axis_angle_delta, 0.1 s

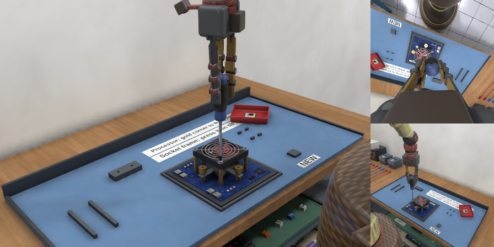R 422 163 253, 0 0 -100, -57 82 0, 31. Camera -304 622 596, 80 -41 -43, -48 -88 -4

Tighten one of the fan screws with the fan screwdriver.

position: -0.1 -0.1 -0.2; rotation: -0.37 -0.23 -0.90 0.4; gripper: 2.2
